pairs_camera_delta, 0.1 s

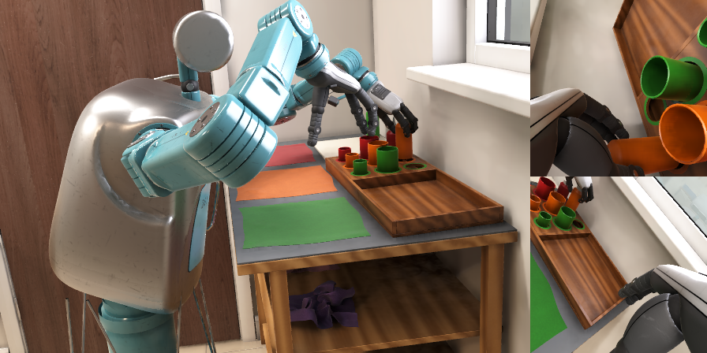R 135 -76 1030, 9 96 28, 88 -21 43, 96, tips 15 -12 123, 21 106 124, 4 106 125. L 350 -118 1474, 52 70 50, -52 -20 83, 34, tips 16 -20 125, 21 -67 125, 4 -69 125. Base. Camera 442, -9 -96 -28

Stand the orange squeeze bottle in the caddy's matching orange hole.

R: position x=+0 y=+0 z=+0 | L: position x=+0 y=+1 z=-1 rotation rx=+0.2 ry=-0.3 rz=+0.1 grip=-15 thumb thumb_x=+1 thumb_y=-21 thumb_z=-4 index index_x=-1 index_y=+12 index_z=-4 middle middle_x=+0 middle_y=+9 middle_z=-3 | base forward=+0 left=+0 turn_left=+0.0
